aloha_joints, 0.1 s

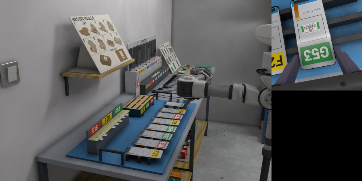R joints 17 91 93 110 119 94 -103, 486 -493 46, 46 -20 -87, -40 -92 0, 71. Torso joints 576. Camera 894 1137 632, -6 -96 -28, -100 6 -1
[0.303, 1.588, 1.627, 1.917, 2.080, 1.641, -1.804, 0.65, 0.576]

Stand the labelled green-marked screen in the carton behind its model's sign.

[0.315, 1.637, 1.592, 1.900, 2.020, 1.672, -1.722, 0.61, 0.576]
